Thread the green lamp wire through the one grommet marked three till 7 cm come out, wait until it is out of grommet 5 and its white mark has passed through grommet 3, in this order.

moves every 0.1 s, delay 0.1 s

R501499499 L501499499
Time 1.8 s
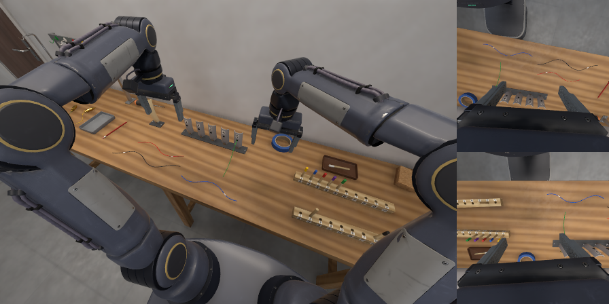C550 R536605347500600500404500530110e568538276 L447591369500600500404500529110e435535291

hold
hold
R500500498 L500499498
hold
hold
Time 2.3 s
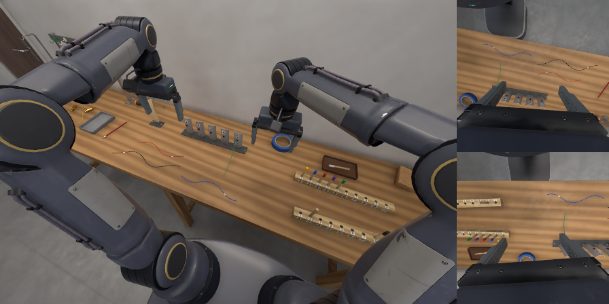C550 R536605347500600500404500530110e568538276 L447591369500600500404500530110e435535291

hold
hold
hold
hold
hold
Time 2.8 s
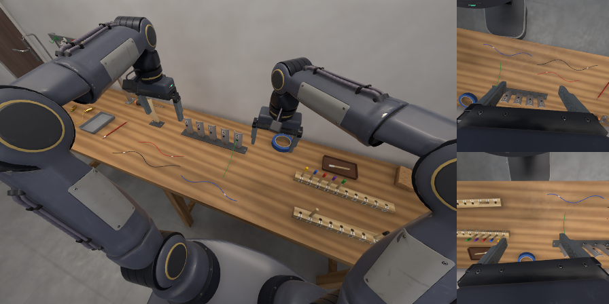C550 R535605347500600500404500530110e568538276 L447591369500600500404500529110e435535291

hold
hold
hold
hold
hold
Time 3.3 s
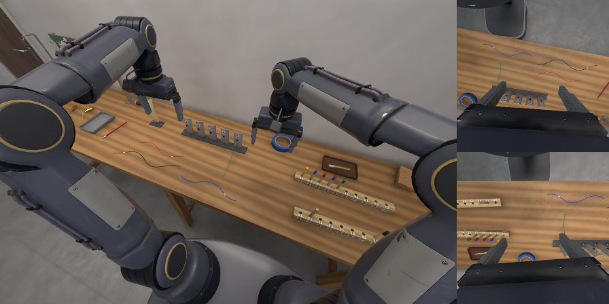C550 R535605347500600500404500530110e568538276 L447591369500600500404500529110e435535291

hold
R503499498 L503501499501504500500
R505499497 L506504500502508500494
R509499496 L511508502503515499500
R511499496 L515512504505523499486
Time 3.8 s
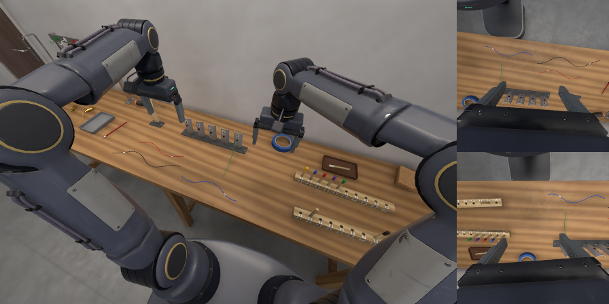C550 R537605347500600500404500529110e569538276 L449592369500600502407500538110e435535291

R512500496 L521518505507531500500
R511500495 L526522507510539501484
R509499496 L530526508512547502500
R506499497 L533529509513551504490
R503500498 L535531510514552506500
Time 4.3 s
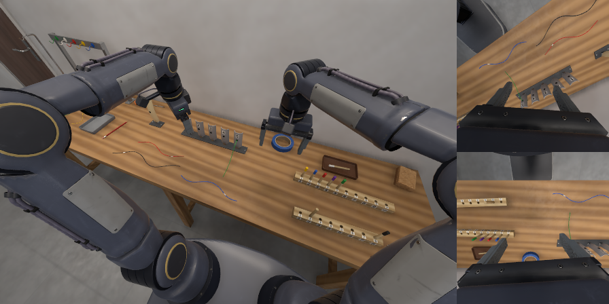C550 R542604345500600500404500529110e571537273 L462605374505598517455487589079e434535290

L536531511515553508489
L536531511517553511500
L536531510518553513490
R501499498 L535530510518551515500
L535530510519549516490
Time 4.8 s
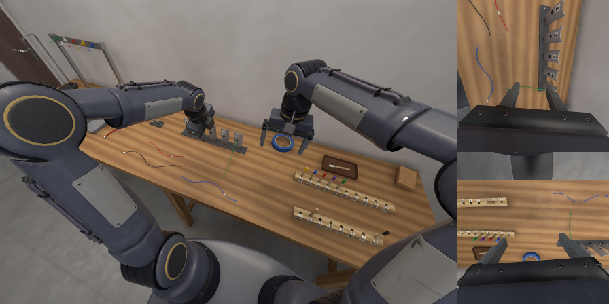C550 R543605345500600500404500530110e571537273 L481622380512592536552463577054e436537296

L536532510520550518500
L535530510520547520492
L533530510520543520500
L529528510518536518495
L523526510515528515500
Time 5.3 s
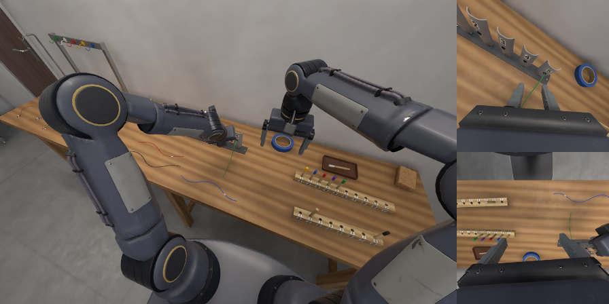C550 R543605345500600500404500530110e571537273 L500639386521582554598479495031e444541310

L519525510512522513500
L514522510508514509500
L510519509505508505500
L505515507503504502500
L503512506
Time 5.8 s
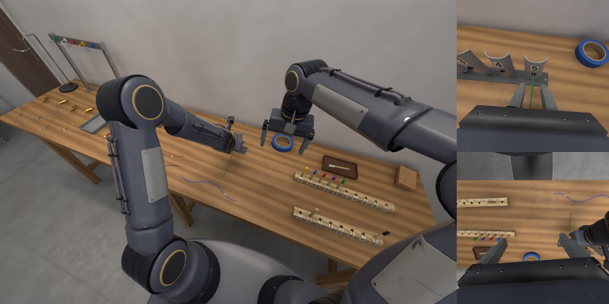C550 R543605345500600500404500530110e571537272 L508652391524577559593500463031e456546321

L501508504
L501505502
hold
hold
L500499499
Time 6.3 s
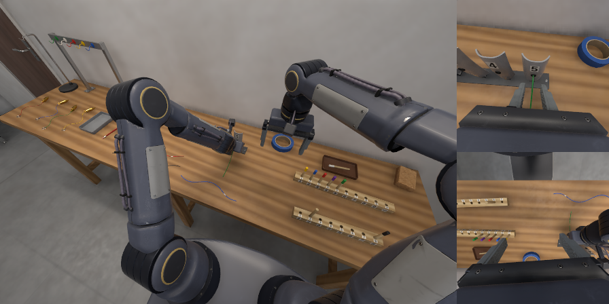C550 R543605345500600500404500530110e571537272 L509655393524576560593500462031e456550326

hold
hold
hold
hold
R500499498 L500499498
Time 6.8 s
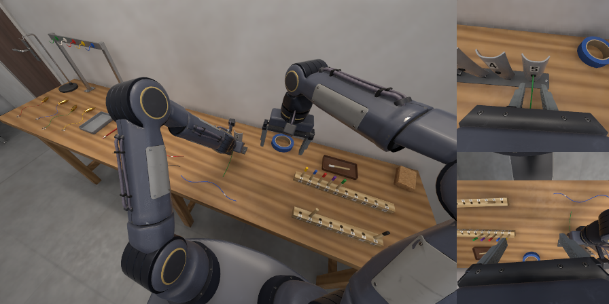C550 R543604345500600500404500530110e571537272 L509655393524576560593500462031e456550326

hold
hold
hold
hold
hold
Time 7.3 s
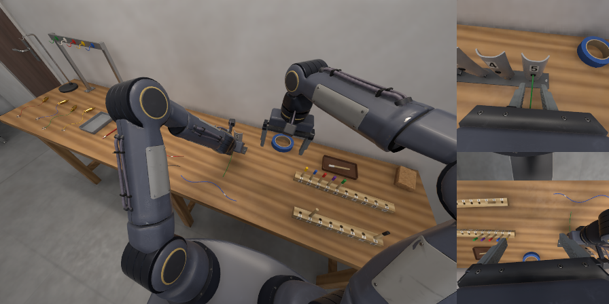C550 R543604345500600500404500530110e571537272 L509655393524576560593500462031e456550326

hold
hold
hold
hold
hold
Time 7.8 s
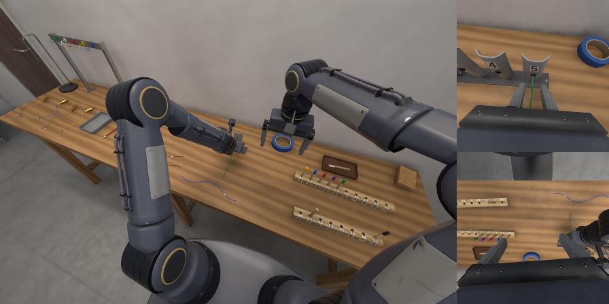C550 R543604345500600500404500530110e571537272 L509655393524576560593500462031e456550326

hold
hold
hold
hold
hold
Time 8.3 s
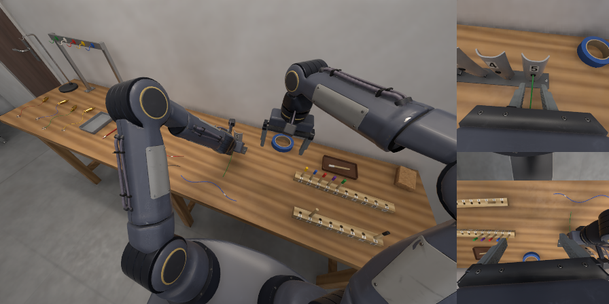C550 R543604345500600500404500530110e571537272 L509655393524576560593500462031e456550326

hold
hold
hold
hold
hold
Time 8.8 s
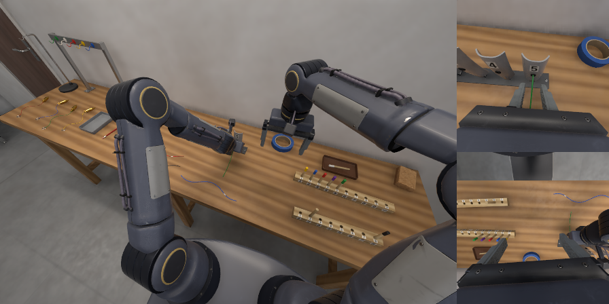C550 R543604345500600500404500530110e571537272 L509655393524576560593500462031e456550326

hold
hold
hold
hold
hold
